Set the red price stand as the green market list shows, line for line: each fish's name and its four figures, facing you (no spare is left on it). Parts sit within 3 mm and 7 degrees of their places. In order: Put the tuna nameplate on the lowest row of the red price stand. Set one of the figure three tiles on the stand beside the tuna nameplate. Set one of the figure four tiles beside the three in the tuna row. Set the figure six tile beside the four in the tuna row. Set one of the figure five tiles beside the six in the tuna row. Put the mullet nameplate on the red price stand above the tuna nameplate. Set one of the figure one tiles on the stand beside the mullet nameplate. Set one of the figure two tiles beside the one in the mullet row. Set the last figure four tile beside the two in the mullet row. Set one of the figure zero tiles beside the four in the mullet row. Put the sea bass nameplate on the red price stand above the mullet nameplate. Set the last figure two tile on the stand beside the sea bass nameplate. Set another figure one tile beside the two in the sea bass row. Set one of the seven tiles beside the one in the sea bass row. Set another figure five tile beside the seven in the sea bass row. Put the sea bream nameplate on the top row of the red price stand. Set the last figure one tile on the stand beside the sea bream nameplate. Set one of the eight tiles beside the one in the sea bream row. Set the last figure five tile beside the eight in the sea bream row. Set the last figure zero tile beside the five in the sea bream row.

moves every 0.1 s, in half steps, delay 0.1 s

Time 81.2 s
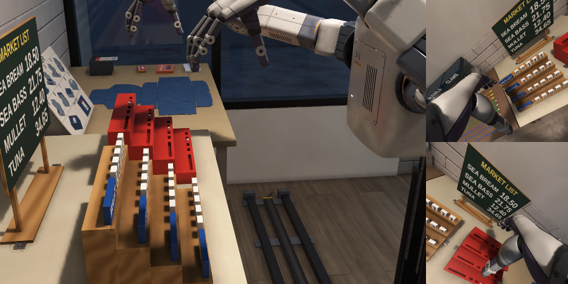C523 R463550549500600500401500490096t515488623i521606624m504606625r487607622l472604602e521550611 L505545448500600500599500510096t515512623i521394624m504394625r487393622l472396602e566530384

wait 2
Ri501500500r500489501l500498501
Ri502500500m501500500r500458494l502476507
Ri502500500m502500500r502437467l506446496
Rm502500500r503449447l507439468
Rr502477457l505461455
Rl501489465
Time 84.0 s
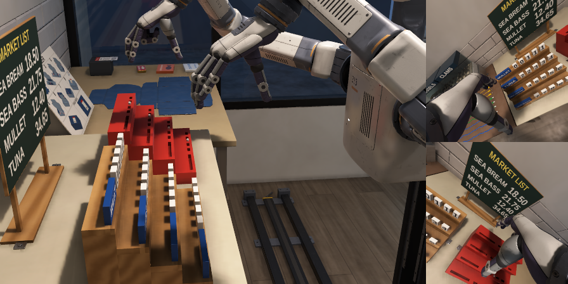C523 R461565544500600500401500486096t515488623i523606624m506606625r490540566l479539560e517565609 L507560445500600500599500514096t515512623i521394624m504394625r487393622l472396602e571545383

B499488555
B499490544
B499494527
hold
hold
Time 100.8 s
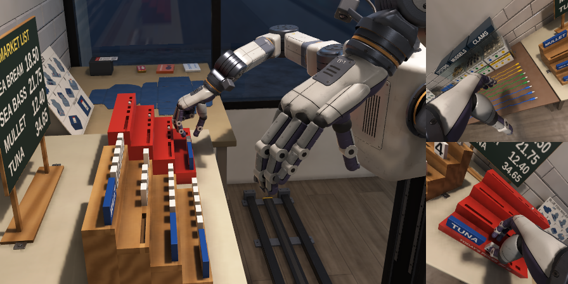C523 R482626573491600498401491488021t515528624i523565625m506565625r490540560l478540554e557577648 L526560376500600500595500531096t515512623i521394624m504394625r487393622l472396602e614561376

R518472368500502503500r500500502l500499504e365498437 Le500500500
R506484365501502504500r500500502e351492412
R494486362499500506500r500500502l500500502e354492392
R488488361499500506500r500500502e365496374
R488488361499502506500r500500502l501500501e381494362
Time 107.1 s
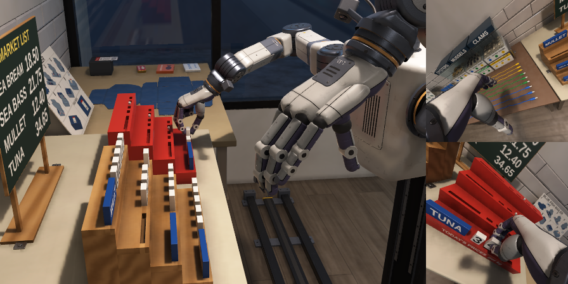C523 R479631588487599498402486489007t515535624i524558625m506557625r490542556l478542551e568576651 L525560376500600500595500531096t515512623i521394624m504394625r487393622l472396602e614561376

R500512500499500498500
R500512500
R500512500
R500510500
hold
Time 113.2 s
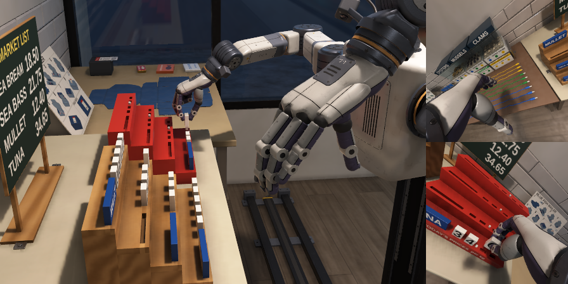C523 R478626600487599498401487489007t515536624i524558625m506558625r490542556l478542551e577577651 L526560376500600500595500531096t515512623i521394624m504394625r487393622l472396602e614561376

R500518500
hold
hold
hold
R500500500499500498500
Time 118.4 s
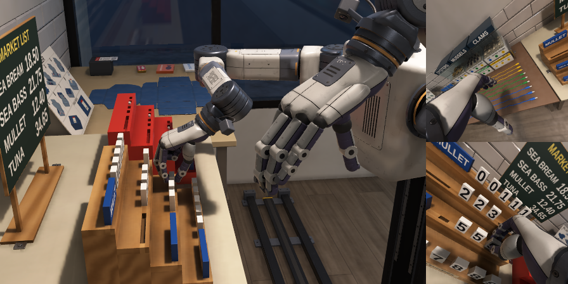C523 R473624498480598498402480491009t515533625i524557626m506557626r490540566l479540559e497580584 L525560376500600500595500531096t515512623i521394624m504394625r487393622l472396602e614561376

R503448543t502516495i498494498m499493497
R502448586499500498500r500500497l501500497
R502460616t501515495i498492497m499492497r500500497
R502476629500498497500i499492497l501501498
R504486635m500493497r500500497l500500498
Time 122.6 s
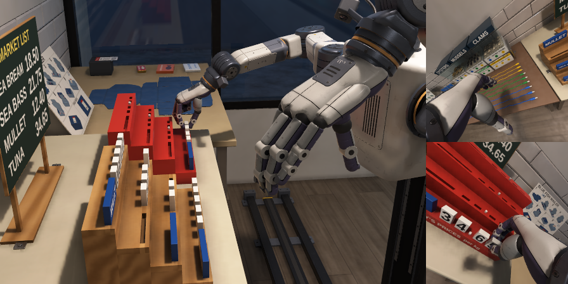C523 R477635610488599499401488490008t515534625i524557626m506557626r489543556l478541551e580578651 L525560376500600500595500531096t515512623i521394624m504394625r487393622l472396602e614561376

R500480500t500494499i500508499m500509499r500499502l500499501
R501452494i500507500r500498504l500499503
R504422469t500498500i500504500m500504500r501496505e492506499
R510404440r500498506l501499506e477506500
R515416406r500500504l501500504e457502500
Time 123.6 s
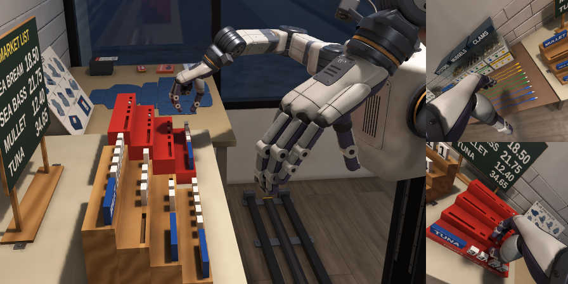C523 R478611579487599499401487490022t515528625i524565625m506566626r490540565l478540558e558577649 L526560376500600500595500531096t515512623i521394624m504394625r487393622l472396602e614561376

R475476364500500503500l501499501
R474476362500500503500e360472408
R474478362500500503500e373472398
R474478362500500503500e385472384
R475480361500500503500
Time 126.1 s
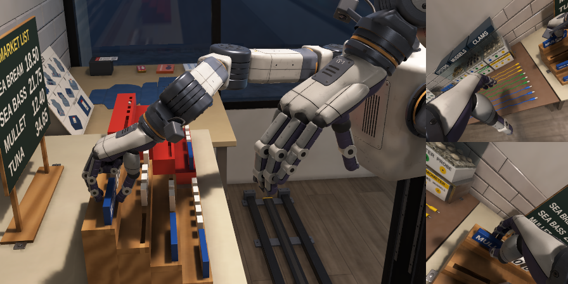C523 R451603440479598498403479491022t515528625i524565625m506566626r490540566l479539560e507567524 L525560376500600500595500531096t515512623i521394624m504394625r487393622l472396602e614561376

Rt500506500i500495500m500494500
R498500501
Rt500506500i500495500m500494500
R500500500500500497500t500505500i500495500m500494500
Rt500505500i500495500m500494500
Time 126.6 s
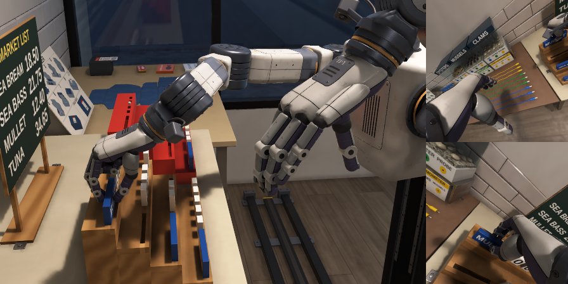C523 R451603440479598498403479491012t515534625i524561625m506560626r490540566l479539560e507567524 L525560376500600500595500531096t515512623i521394624m504394625r487393622l472396602e614561376

R500496500t500500499i500494500m500499499
R500480500t501507498i499498499m500497498
R500456503t501514496i499497498m499495497r500500497l500500498
R502422516t502519494i498495497m499493497l501500497
R506404538t502516494r500500497
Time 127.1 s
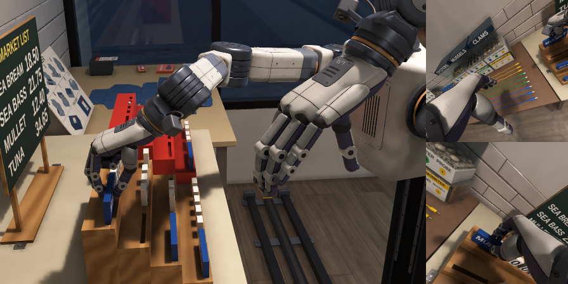C523 R451599440481598498402481491008t515534625i524558626m506558626r490540566l479539559e507564524 L525560376500600500595500531096t515512623i521394624m504394625r487393622l472396602e614561376

R512426579500500497500t501516494i498492497m500492496r500500497l501501497e469466581
R514466615t501515495r500500497
R515500636m500492497r500500497l500500498
R516516638500500497500r500500497l500500498
R520526636501500494500
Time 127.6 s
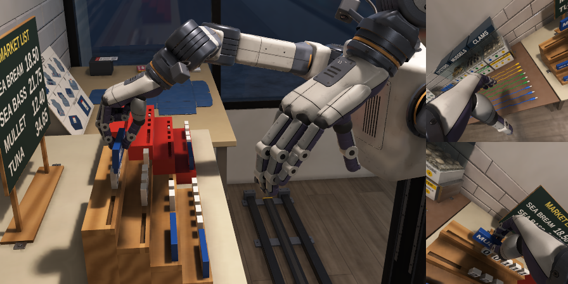C523 R454585461481598498402481491007t515535625i523558625m507557625r490540561l479540555e500557546 L525560376500600500595500531096t515512623i521394624m504394625r487393622l472396602e614561376

R521528634502500493500i499493498r500501497l500501498
R520532636502500493500
R520534636501500494500
R518536634501500494500r500501499l500501499
R518538634501498494500
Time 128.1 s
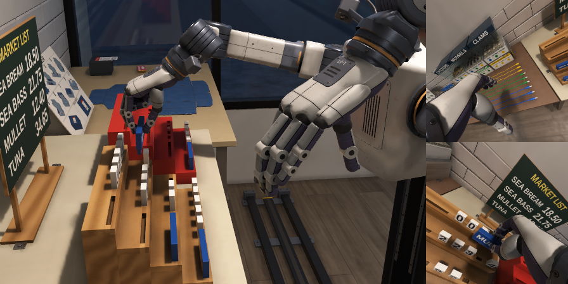C523 R459592495485599498402485490007t515535625i524558625m507557626r490541557l479540552e498562581 L525560376500600500595500531096t515512623i521394624m504394625r487393622l472396602e614561376

R519540631
R519540631502500496500r499501499l500501499
R519542631
R518544630500500497500
R518548624500500497500
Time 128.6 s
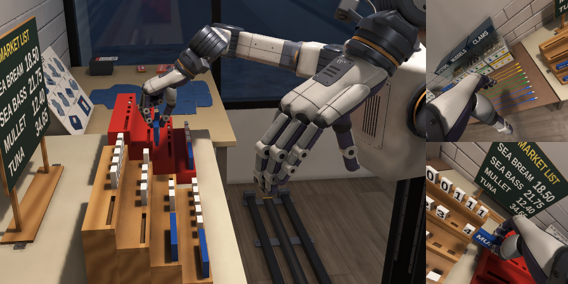C523 R464602529487599499401487490007t515535625i524558625m507557626r490542556l478542551e510570614 L525560376500600500595500531096t515512623i521394624m504394625r487393622l472396602e614561376

R517550612
R512556586
R508558557
R505550526
R502536509
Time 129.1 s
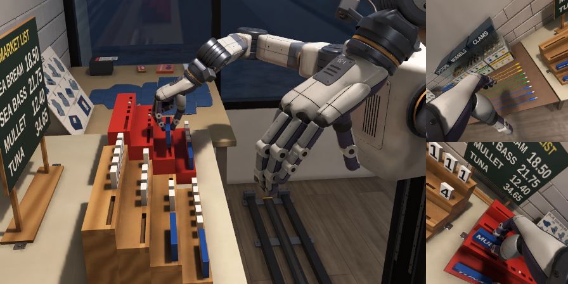C523 R468615554488599499401488490007t515535625i524558625m507557626r490542556l478542551e529576635 L526560376500600500595500531096t515512623i521394624m504394625r487393622l472396602e614561376

R500518500
R499506498
hold
hold
R500502500
R502504499501496502500
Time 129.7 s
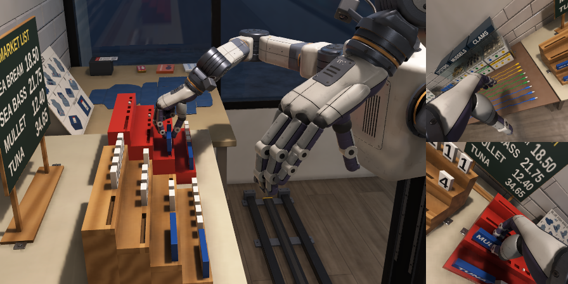C523 R468620555489599499401489490007t515535625i524558625m507557626r490542556l478542551e531578636 L525560376500600500595500531096t515512623i521394624m504394625r487393622l472396602e614561376

R503506500502496503500
R503510500
R500512500
R500512500
R500512500
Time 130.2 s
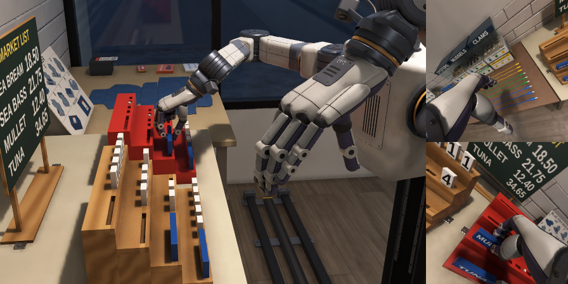C523 R468622556487599500402487488007t515535625i523558625m507557626r490542556l478542551e531578636 L525560376500600500595500531096t515512623i521394624m504394625r487393622l472396602e614561376

R500514497
hold
hold
hold
Rt500509497i500496499m499496498
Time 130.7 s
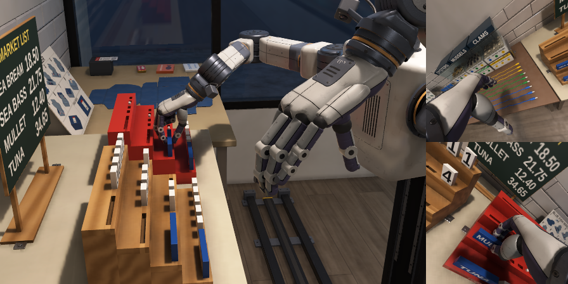C523 R468624555487599500402487488007t515535625i523558625m507557626r490542556l478542551e531579636 L525560376500600500595500531096t515512623i521394624m504394625r487393622l472396602e614561376

Rt500501500i500499500m500499500
Rt500498500i500502500m500502500
R500498500t500496500i500504500m500504500
R500480497t500493499i500508499m500508499r500499502l500499501
R501456492i500506500r500499504l500498504
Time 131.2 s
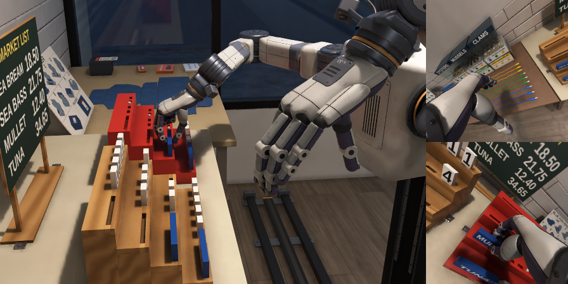C523 R468624555487599500402488488013t514532625i524561626m506560626r490542556l478542551e531579636 L525560376500600500595500531096t515512623i521394624m504394625r487393622l472396602e614561376

R504426465t500497500i500503500m500504500l501497504
R505406434498500501500r500499506l501499505
R500402407500500503500t501501500e420466427
R492412396499502506500r500499505l500500503e417458413
R476424388499502506500r500500502
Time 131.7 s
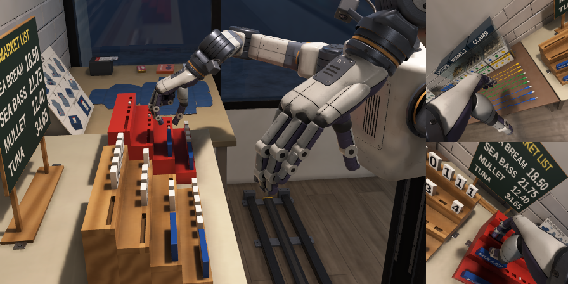C523 R468604541486599499402486488022t515528624i524565625m506566626r490540563l478540557e521574627 L525560376500600500595500531096t515512623i521394624m504394625r487393622l472396602e614561376

R462440383498502507500m500499500r500500502l500500502
R453466378498502507500
R446486375498502507500l501500501
R434504382499502506500
R427518397
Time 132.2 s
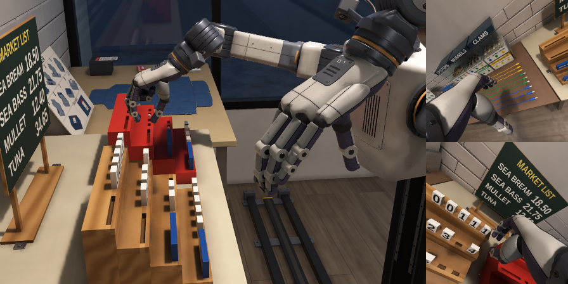C523 R457593510481598498402481490021t515529624i524565625m506565626r490540566l478540559e502566599 L525560376500600500595500531096t515512623i521394624m504394625r487393622l472396602e614561376

R437534423
R455546451
R477544480
R492536496
R500520500
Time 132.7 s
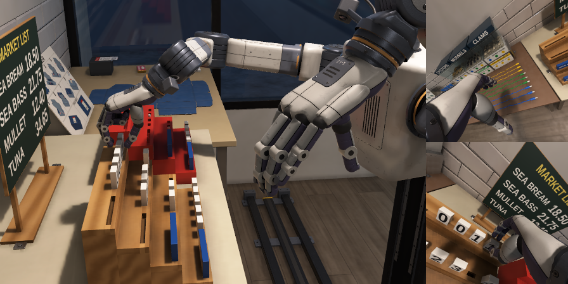C523 R445602496480598499402480491021t515529624i524565625m506565626r490540566l479539559e497569580 L525560376500600500595500531096t515512623i521394624m504394625r487393622l472396602e614561376

hold
hold
hold
hold
Rt500504500i500495500m500494500
hold
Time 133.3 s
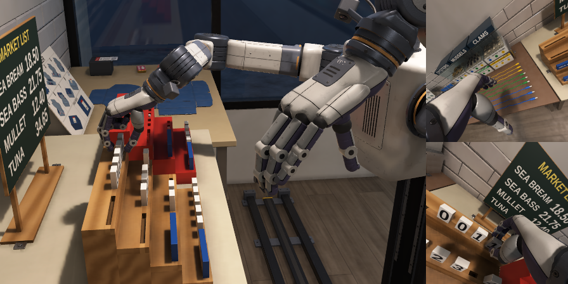C523 R446603495480598498403479491021t515529624i524565625m506565626r490540566l479539559e496570581 L525560376500600500595500531096t515512623i521394624m504394625r487393622l472396602e614561376

Rt500504500i500495500m500494500
R498500501499500498500t500504500i500495500m500494500
R498500501500500497500i500495500m500494500
R500496500t500499500i500494500m500499499
R502478499t500502499i499498499m500497498
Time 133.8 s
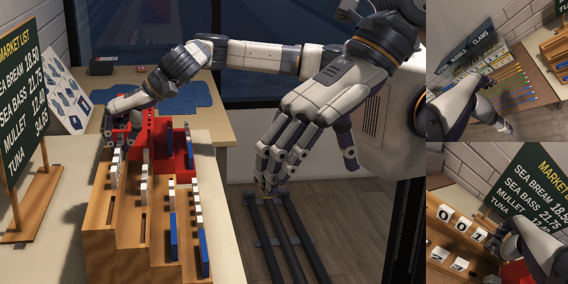C523 R445603496481598498402481491009t515533625i524557626m507557626r490540566l479539559e496570581 L525560376500600500595500531096t515512623i521394624m504394625r487393622l472396602e614561376

R500454500t501509498i499498499m500496498r500500499l500500499
R500414507t501516496i499497498m499494498r500500497l500500497
R506390521t501516495i499495498m499493497
R516408561499500498500t501515495i499493497m499492496r500500497
R525448599500500497500i499492497r500500497l501501498
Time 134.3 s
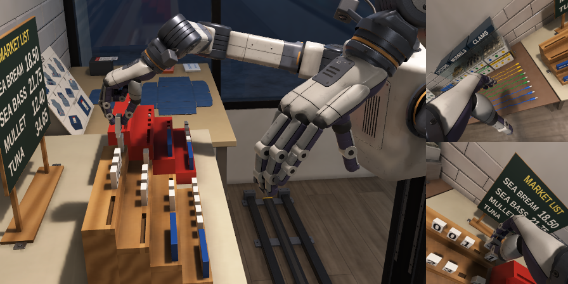C523 R446585498481598498402481490007t516534624i524557625m506556626r490540563l478540557e497563581 L525560376500600500595500531096t515512623i521394624m504394625r487393622l472396602e614561376

R528498624499498496500l501501498
R529530631499498496500m500492497r500500497l501501498
R532550632501498494500i498493498r500501497l500500498
R532550629
R532550626501498494500r500501497l500500498
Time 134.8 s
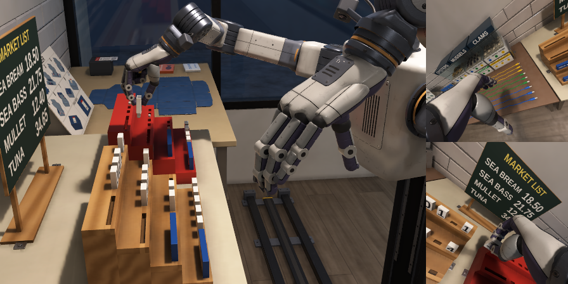C523 R454588530484599498402484489007t516534624i524557625m507556626r490541559l479541553e507566609 L525560376500600500595500531096t515512623i521394624m504394625r487393622l472396602e614561376

R531550627
R532552629501500494500
R531552627r500501499l500501499
R530558620
R527568610
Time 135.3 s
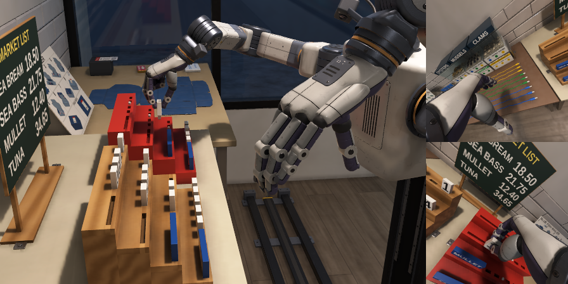C523 R462602563487599498402487489007t516534624i524557625m507556626r490542557l478541551e530574635 L525560376500600500595500531096t515512623i521394624m504394625r487393622l472396602e614561376

R521574577
R509576546
R503562518499498498500
R501544504
R500522500500500500500
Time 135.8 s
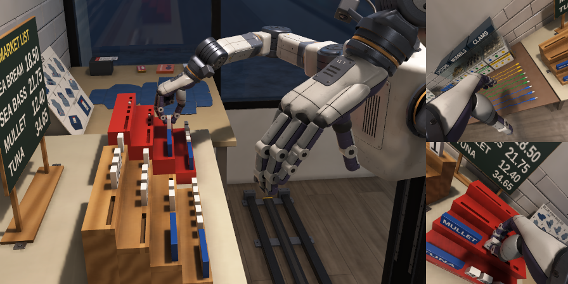C523 R466619577488599497402487488007t516534624i524557625m507556626r490542556l478542551e549577646 L525560376500600500595500531096t515512623i521394624m504394625r487393622l472396602e614561376

hold
hold
hold
R499500498502500499500
R499502498504498499500
R497504500506498498500
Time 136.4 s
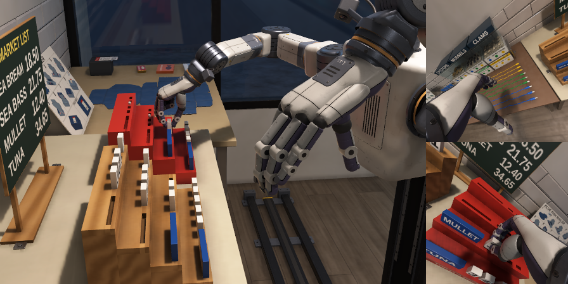C523 R466621577488599498401488488007t516534624i524557625m507556626r490542556l478542551e549577646 L525560376500600500595500531096t515512623i521394624m504394625r487393622l472396602e614561376

R497508500
R499510498
R500512500
R500512500
R500512500
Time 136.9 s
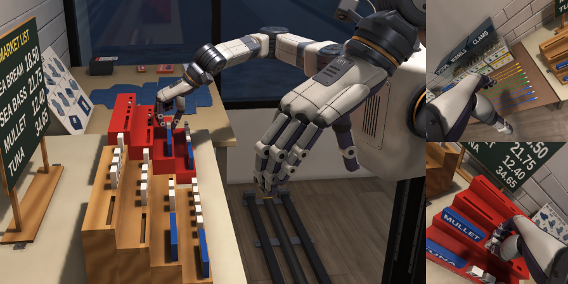C523 R465623577489599501401489487007t516534624i524557626m507556626r490542556l478542551e548577645 L525560376500600500595500531096t515512623i521394624m504394625r487393622l472396602e614561376

R500510500
hold
hold
Rt500512496i499495498m499494497r500501499
R500502500502500499500t500505499i500498499m500498499r500501500
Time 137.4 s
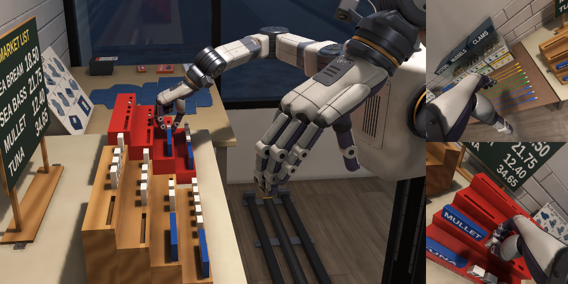C523 R465624577488599501402489487007t515534624i524557625m507556626r490542556l478542551e548578645 L525560376500600500595500531096t515512623i521394624m504394625r487393622l472396602e614561376

R500502500500500497500t500499500i500501500m500501500r500499500
R499498498t500497500i500503500m500503500r500499500
R500480497t500495500i500505500m500505500
R503458488t500493500i500508500m500510500r500498502l500500502
R514442449t500497500i500506500m500507500r500499506l500499503
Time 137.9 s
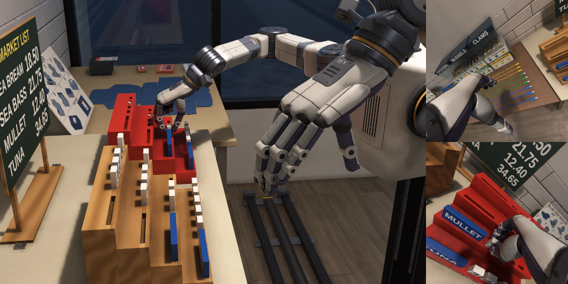C523 R466623577490599501401490487013t515531624i524560625m507559626r490542556l478542551e547578645 L525560376500600500595500531096t515512623i521394624m504394625r487393622l472396602e614561376

R523440408500500503500i500503500r500499505l501497504
R521448379l501498505e406488448 Le500500500
R512460370500502503500t500501500m499499500r500500502l500500503e391482429
R500466364499502506500r500500502l500500503e384480410
R492472363499502506500
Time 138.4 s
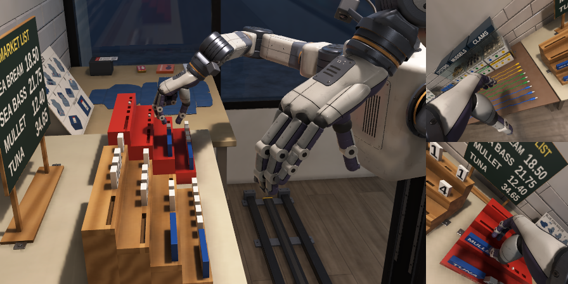C523 R470610554488599500402488488023t515528624i524565625m507566626r490540562l479539557e530575635 L525560376500600500595500531096t515512623i521394624m504394625r487393622l472396602e614561376

R486476362498502504500r500500502
R485480361496502505500r500500502l500500501
R485484361498502507500
R485488361498502507500r500500502
R486492358499500506500
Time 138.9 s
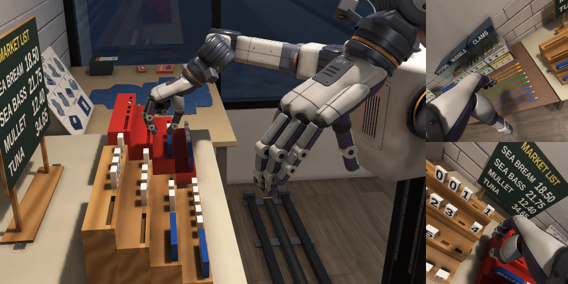C523 R466604519483599499402483490022t515528624i524565625m506565626r490540565l478539559e504572605 L525560376500600500595500531096t515512623i521394624m504394625r487393622l472396602e614561376

R486496358499500506500
R486502362498500504500
R488512371
R490534400
R493550438
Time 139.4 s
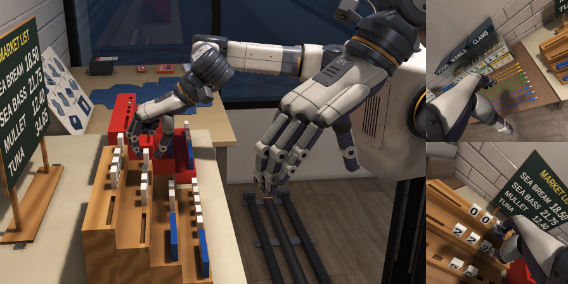C523 R463604483480598498402480491022t515528624i524565625m506565626r490540566l478539559e495570570 L525560376500600500595500531096t515512623i521394624m504394625r487393622l472396602e614561376

R496552471
R498540491
R500522503
R501508502
hold
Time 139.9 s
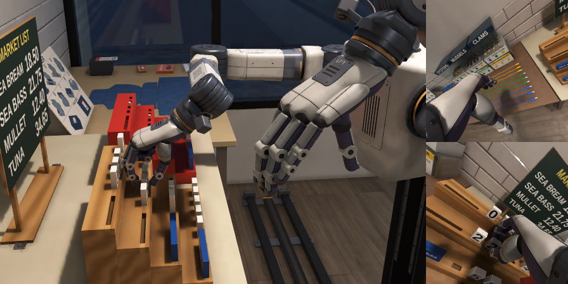C523 R462614475480598498403480491022t515528624i524565625m506565626r490540566l478539559e495575562 L525560376500600500595500531096t515512623i521394624m504394625r487393622l472396602e614561376

hold
hold
Rt500505500i500495500m500494500
hold
Rt500505500i500495500m500494499
Rt500505500i500495500m500494499
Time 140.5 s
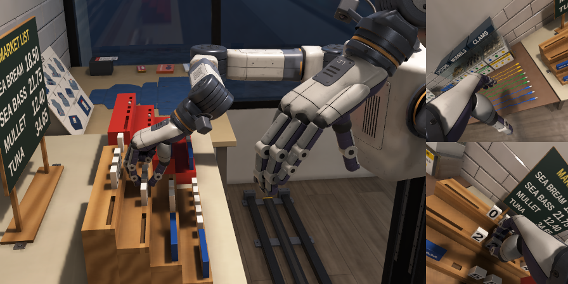C523 R462614475480598498403480491013t515532624i524561625m506560626r490540566l478539559e495575562 L525560376500600500595500531096t515512623i521394624m504394625r487393622l472396602e614561376

R498500501500500497500t500505500i500495500m500494500
R498496501t499500500i500494500m501500500
R500480500t500505498i499498499m500498498
R500456500t501511496i499497498m500496497r500500498l501500499
R500422507t502517495i499496498m499493497r500500497l501500497
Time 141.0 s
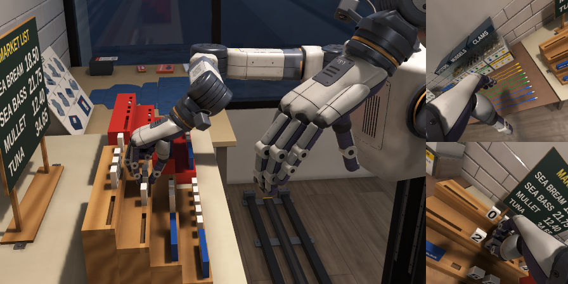C523 R462611475481598498402481490009t515533625i524557626m506557625r490540566l478539559e495574562 L525560376500600500595500531096t515512623i521394624m504394625r487393622l472396602e614561376

R500396520t502516495i499494498
R501400554r500500497l501500497
R503418590500500497500t501514495i498492497r500500497
R504450618l500500498
R503474630r499500497l500500498
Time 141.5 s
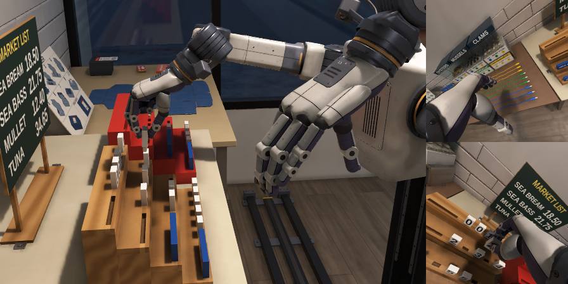C523 R462589488482598498402481490007t515535624i524558625m506557625r491540562l479539555e496563571 L525560376500600500595500531096t515512623i521394624m504394625r487393622l472396602e614561376

R504492635500500497500
R503498633i499493498m500493497r500501497l500501498
R503500633502498496500
R503502630
R504506632500498497500r500501498l500501499
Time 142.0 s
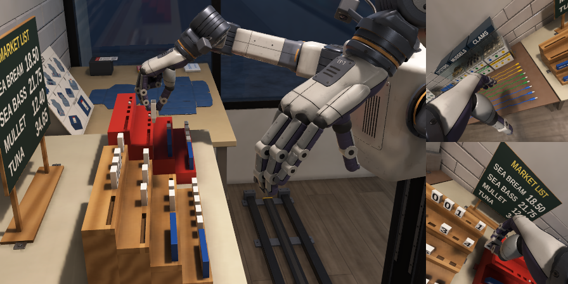C523 R463588522483599498402483489007t515535624i524557626m506557625r490541558l479540552e504565603 L525560376500600500595500531096t515512623i521394624m504394625r487393622l472396602e614561376

R504508632499500496500
R503510633499500496500
R502512632r499501499l500501499
R503518633502500496500
R505522629
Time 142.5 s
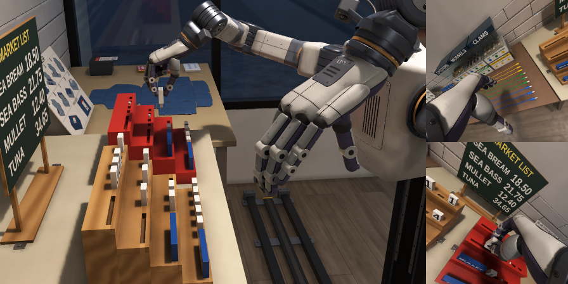C523 R464590556486599498402486489007t515535624i524557626m506557625r490542556l478542551e525571631 L525560376500600500595500531096t515512623i521394624m504394625r487393622l472396602e614561376

R504536625
R504552615
R503578590
R501596557
R500598527500498500500
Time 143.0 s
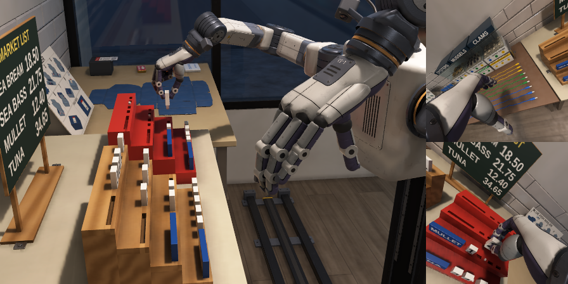C523 R465604584487599498401487489007t515535624i524557626m506557625r490542556l478542551e550576646 L526560376500600500595500531096t515512623i521394624m504394625r487393622l472396602e614561376

R499582508
R500560500
R502538499
R502518499
hold
